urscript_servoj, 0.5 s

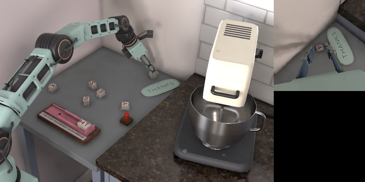R joints -5 66 -14 42 -9 47 44, 837 -91 897, 43 -32 -84, -60 -80 0, 44. Torso joints 313. Base. Camera -486 -730 1903, 70 37 -61, 49 -87 3
servoj([-0.0861, 1.1560, -0.2480, 0.7290, -0.1651, 0.8198, 0.7612])
rq_move(174)
set_torso([0.313])
set_base([0.000, 0.000, 0.0000])

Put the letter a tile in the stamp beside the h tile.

servoj([-0.0749, 1.1830, -0.2412, 0.6963, -0.1623, 0.8203, 0.7476])
set_base([0.000, 0.000, -0.0006])
